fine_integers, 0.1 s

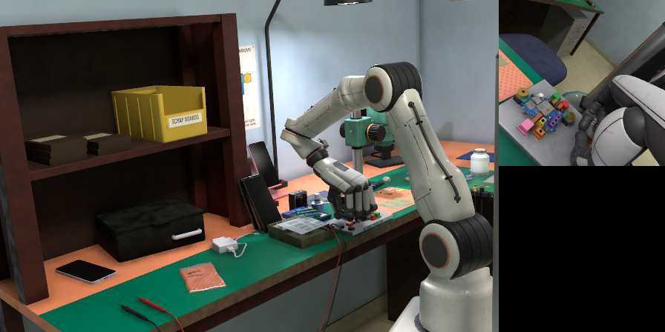R 402 -303 15, -5 -1 -100, -100 6 5, 0, tips 25 55 155, 26 79 157, 9 61 106, -14 57 94, -30 56 84. Camera -201 1183 560, 52 -83 -22, -86 -51 -8
40236,-30308,1450,21277,-22595,-441,0,2459,5515,15510,2588,7888,15724,904,6123,10554,-1406,5701,9383,-3047,5566,8440

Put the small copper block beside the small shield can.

40238,-30307,1444,21276,-22594,-441,0,2459,5515,15410,2588,7788,15624,891,6144,10589,-1410,5706,9405,-3043,5572,8447
